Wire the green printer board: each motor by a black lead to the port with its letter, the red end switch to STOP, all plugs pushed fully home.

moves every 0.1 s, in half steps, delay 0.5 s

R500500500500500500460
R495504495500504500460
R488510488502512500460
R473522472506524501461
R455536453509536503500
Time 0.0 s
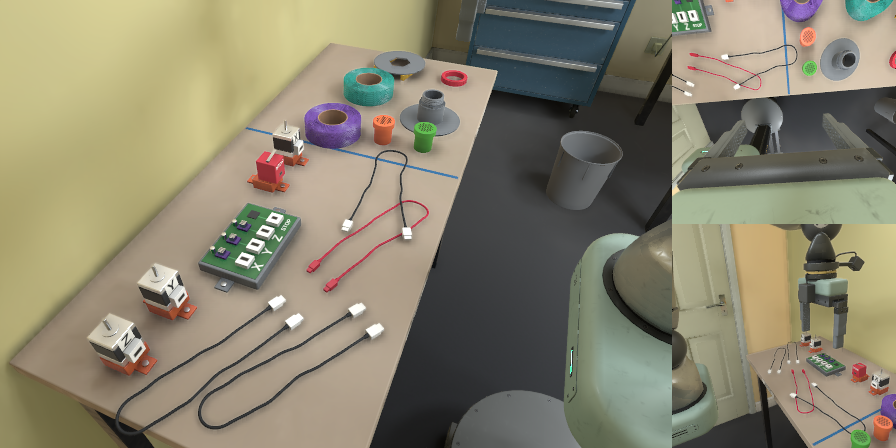C544 R550564429500600500538500593110e595480354

R441546439509546503500
R434552434510548500500
R431554431510550500500
R429554429511550502500
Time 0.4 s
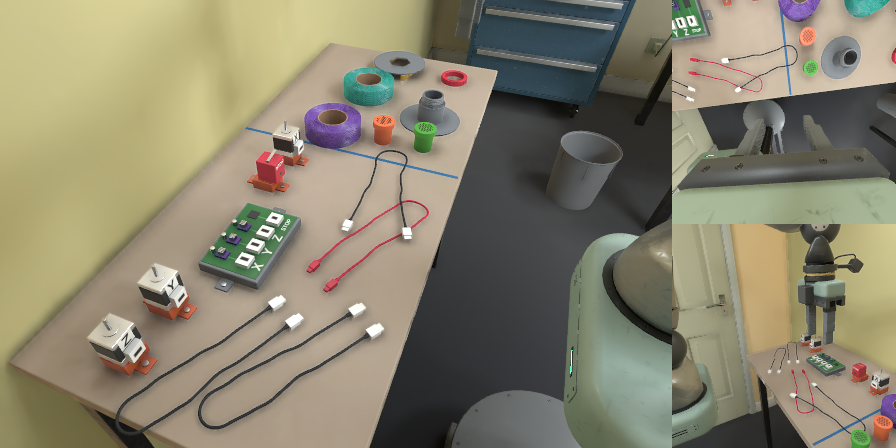C544 R548566427500600501544499590040e595480354

R429554429509550505500
R431556429509550503500
R431554429511550502500
R431554429511550502500
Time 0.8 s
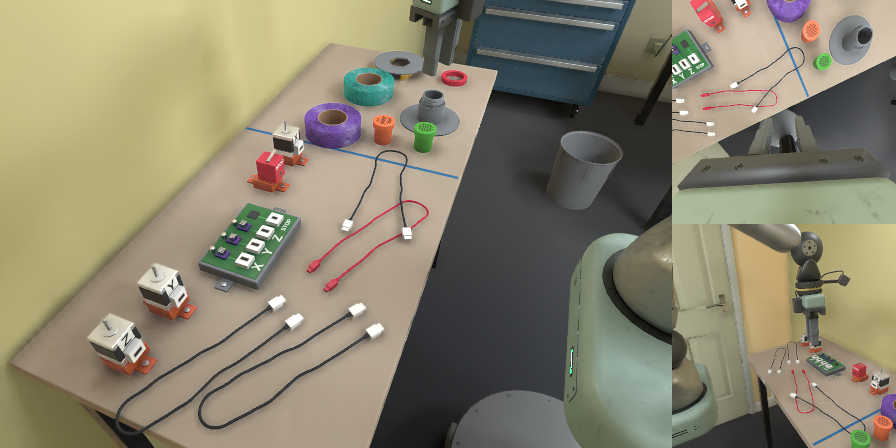C544 R535577413501600509572493569031e594480351

R429554429511550502500
R429556429511550502500
R431556429509552505500
R431554429509552505500
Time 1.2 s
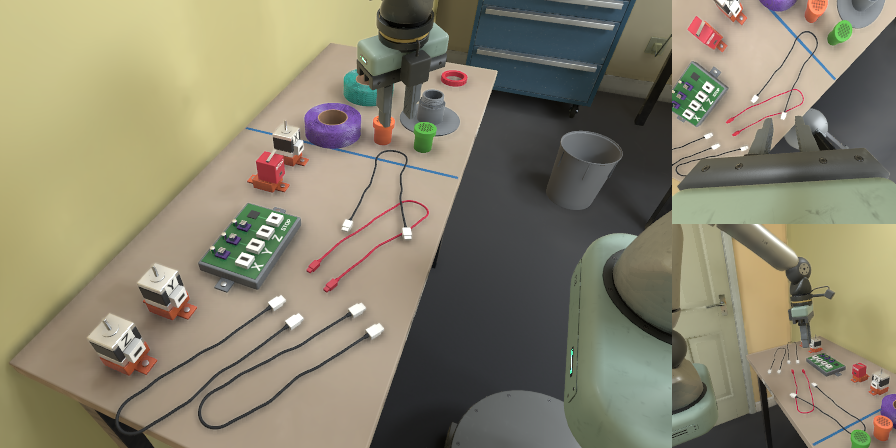C544 R519589397504599516592490537031e585482351

R431554429511550502500
R431556429511550502500
R431556431511550502500
R432554433511548502500
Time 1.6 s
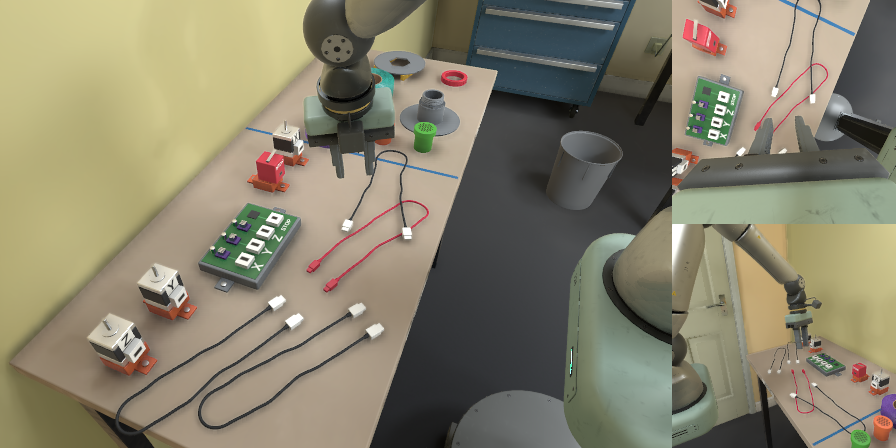C544 R504601381510597521599490499031e568487351

R441554439509548503500
R453554453509546505500
R471546471509536503500
R485532484504522501500
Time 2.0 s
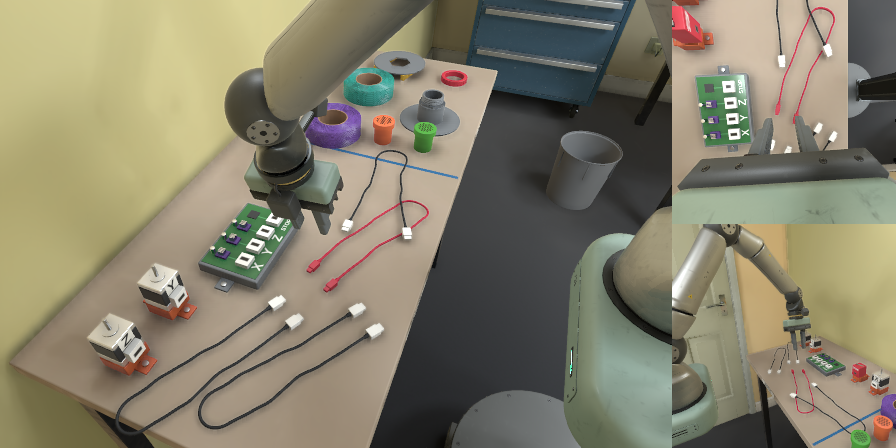C544 R488614365517596523591493460031e549497344

R495518497502512502500
hold
hold
hold
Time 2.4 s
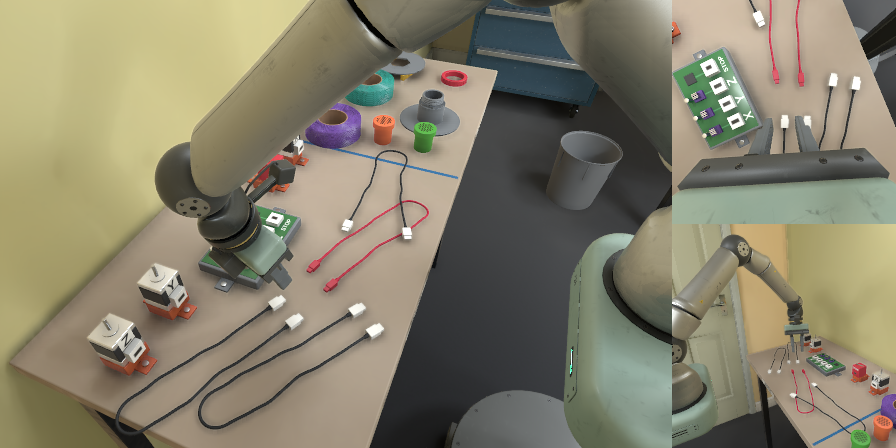C544 R476626353524594523572499430031e533512335

R500502500
R500512500
R500524500e493510507
R500534500
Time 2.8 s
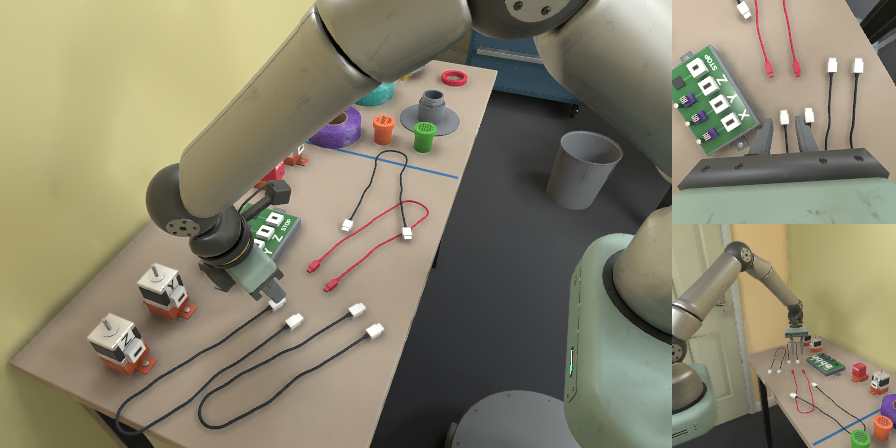C544 R475629352526594523566500425031e530517333

R500538500498500500500
R498532498
R500520500
R500508500
hold
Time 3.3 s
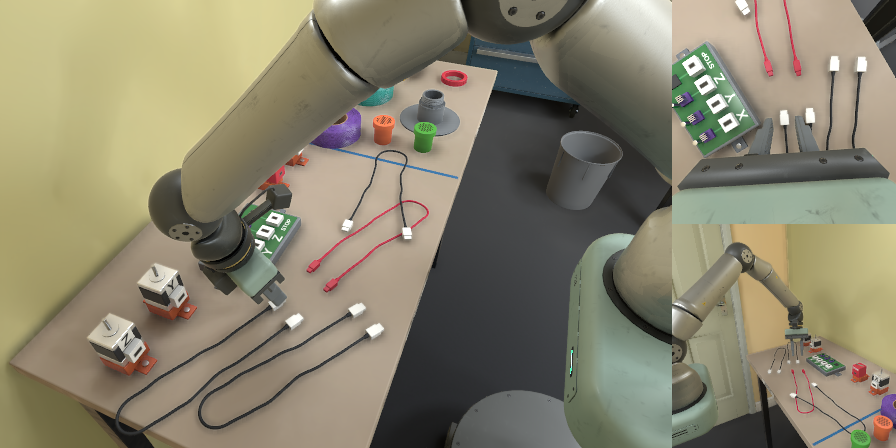C544 R475632352526594523566500425031e529518334

R500500500500498500469
hold
hold
hold
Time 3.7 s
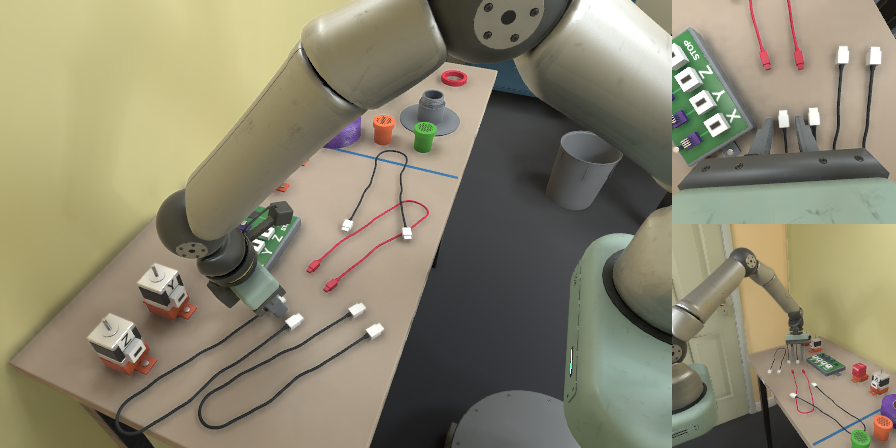C544 R475638352526594522566500425031e526522334

hold
hold
R500498500
R498492500
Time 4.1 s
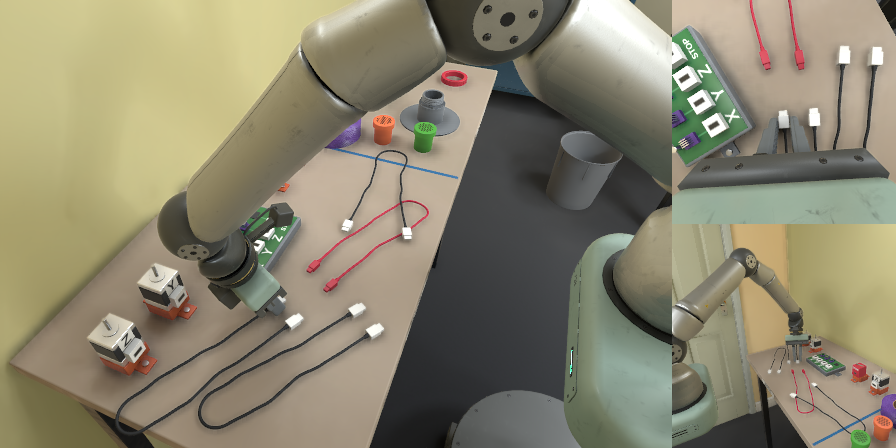C544 R475639352526594522567500425014e526522334

R498486500
R498480500500496500500
R496474499500482500500
R493472495500464500500
R487476494500446500500
R481480493500434500500
